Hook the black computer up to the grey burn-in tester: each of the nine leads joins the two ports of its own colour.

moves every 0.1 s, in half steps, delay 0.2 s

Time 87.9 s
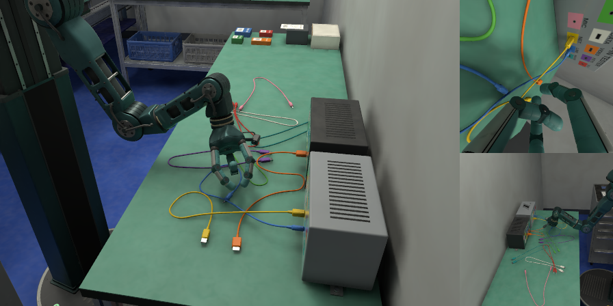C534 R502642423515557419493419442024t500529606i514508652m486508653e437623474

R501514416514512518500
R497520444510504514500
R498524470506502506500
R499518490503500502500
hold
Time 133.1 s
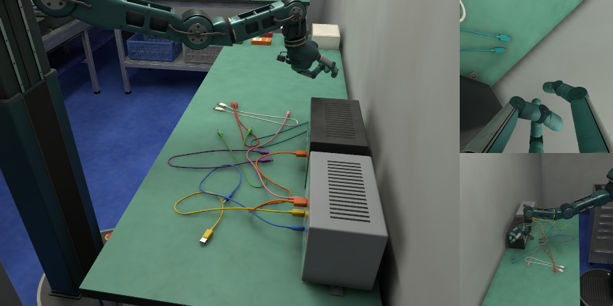C534 R573613527574563524560422520032t500529606i519511652m481511652e476572506

R500534500e500536500
R500544500e500542500
R500548500e500542500
R500544500e500540500
R500540500e500538500
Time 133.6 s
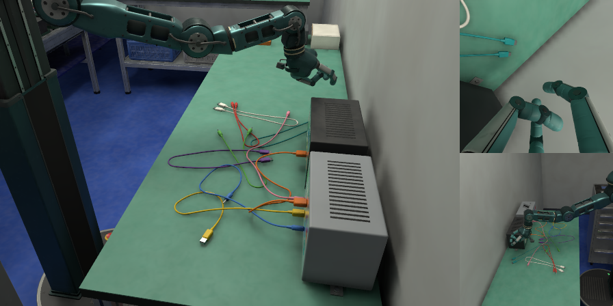C534 R573622527574563524560422520032t500529606i519511652m481511652e476581506

R500538500e500538500
R500540500e500540500
R500540500e500540500
R500538500e500540500
R500538500e500540500
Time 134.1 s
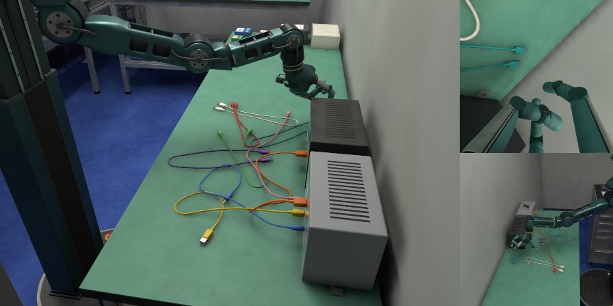C534 R573633527574563524560422520032t500529606i519511652m481511652e476590506

R500540500e500540500
R500540500e500540500
R500538500e500540500
R500530500e500538500
R500518500e500528500
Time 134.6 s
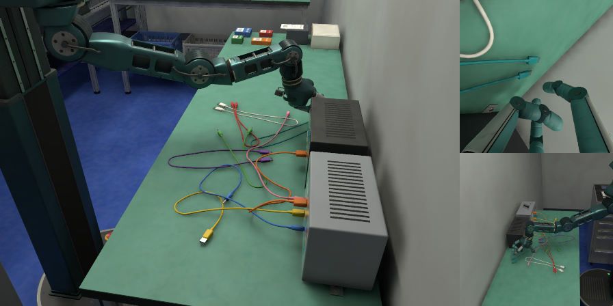C534 R573645527574563524560422520032t500529606i519511652m481511652e476603506

hold
hold
hold
hold
hold
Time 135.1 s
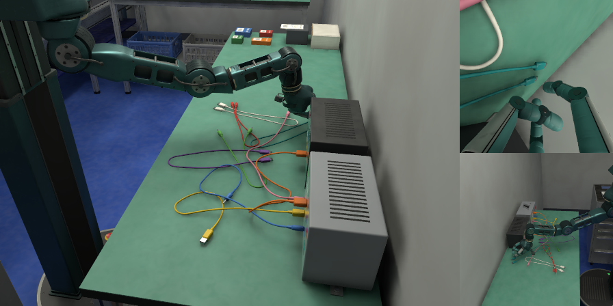C534 R573648527574563524560422520032t500529606i519511652m481511652e476607506

R502518501502504501500
R503532502502506501500
R503534502
R502530501
R500524500
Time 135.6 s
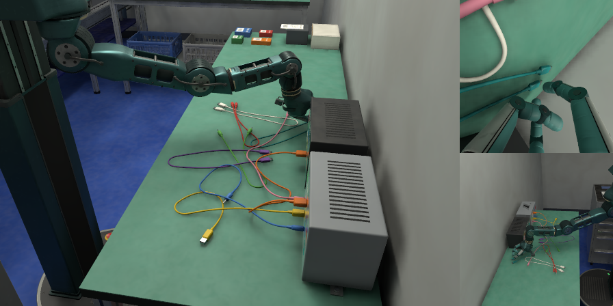C534 R573653527574563522561422518032t500529606i519511652m481511652e476606507

R500516500
R500508500
hold
Ri500500501
Rm501500500
Rt500500501
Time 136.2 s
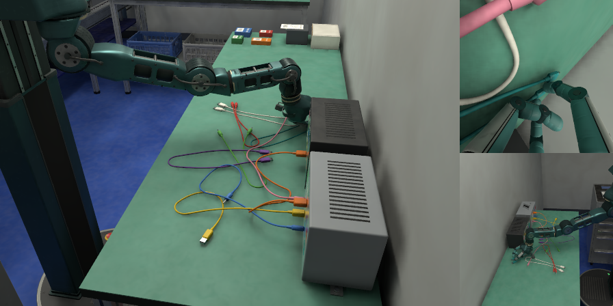C534 R574657527575563522560422518032t500530606i519511653m481511653e476606507

Ri500500501
R500500500
hold
Ri500500499
hold
Ri500500498
Ri501500498
Ri501500500m499500500
R500498500
hold
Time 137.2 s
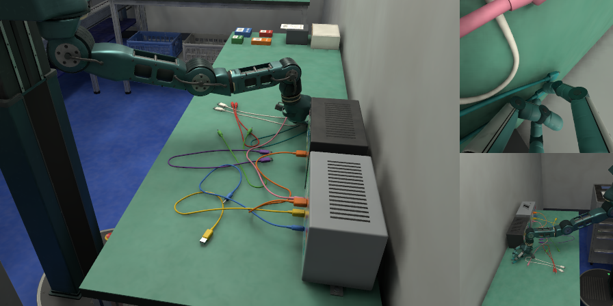C534 R574657527574563522561422518032t500530607i519511651m481511653e476606507

R500498500
hold
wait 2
Ri496498501m503498500
Ri495497501m505497500
Ri495497500
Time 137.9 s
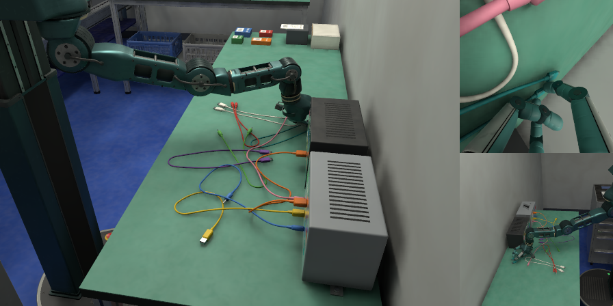C534 R573656527574563522561422518032t500530607i519511652m481511653e476606507

hold
Ri496498498m504497499
Ri494497498m506496499
Ri493496497m508495497
Ri492495497m509495497
Ri491495496m510494495
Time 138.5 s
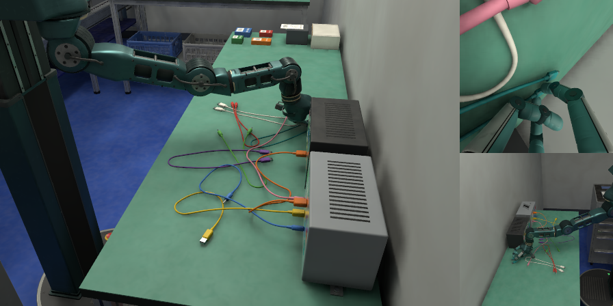C534 R574656527574563522561422518026t500530607i515509653m485509654e476606507

Ri490494495m510494494
hold
hold
hold
R500498500
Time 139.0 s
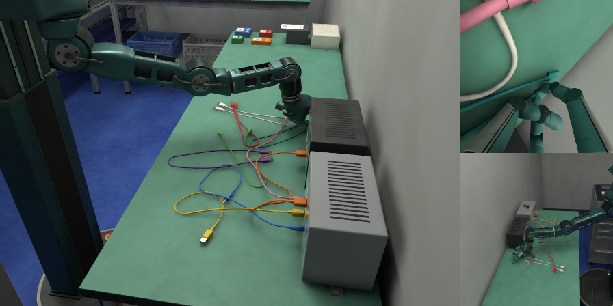C534 R574656527574563522560422518025t500530607i515508653m486508653e476606507

R500488500e500486500
R500472500e500470500
R500458500e500458500
R500450500e500456500
R500448500e500458500
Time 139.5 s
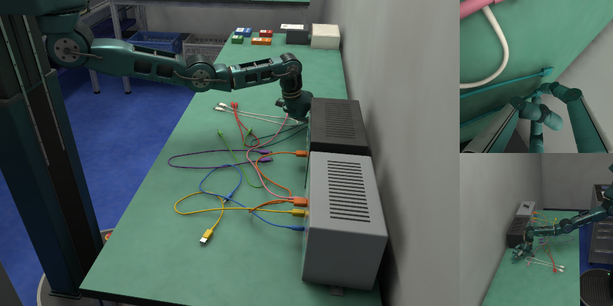C534 R574651527574563522561423518025t500530607i515509653m487508652e476600507

R500450500e500460500
R500458500e500460500
R500464500e500462500
R500462500e500462500
R500462500e500462500
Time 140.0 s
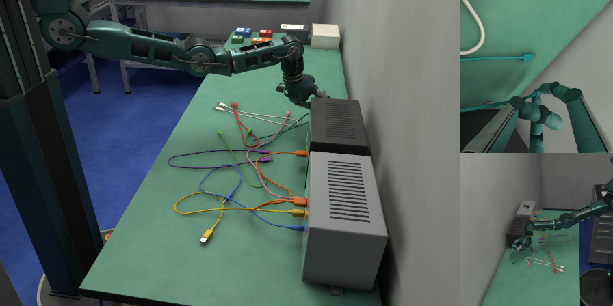C534 R574638527574563522561422518025t500530607i515509653m487508652e476589507

R500462500e500462500
R500462500e500462500
R500464500e500462500
R498462499e500462500
R498462499e500460500
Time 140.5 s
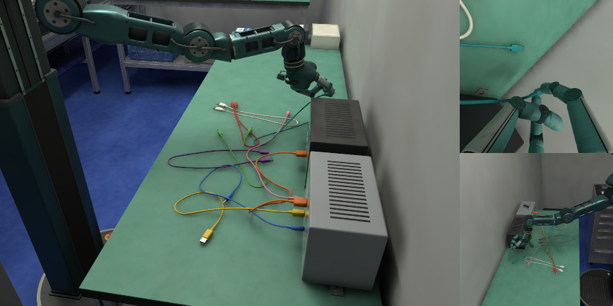C534 R574628527574563522561422518025t500530607i515509653m487508652e476581507

R500472500e500458500
R500486500e500474500
hold
hold
hold
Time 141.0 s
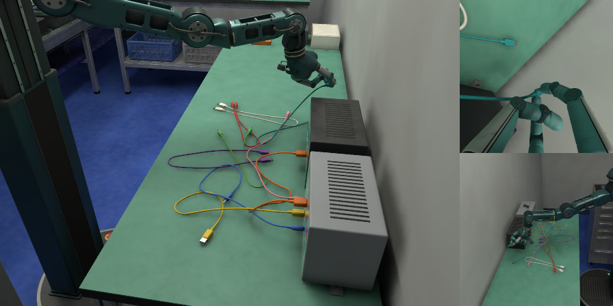C534 R573622527574563522561423518025t500530607i515509653m487508652e476571507

hold
hold
R498496492501500498500
R494492480500500496500
R484486454500498500500
R476478426
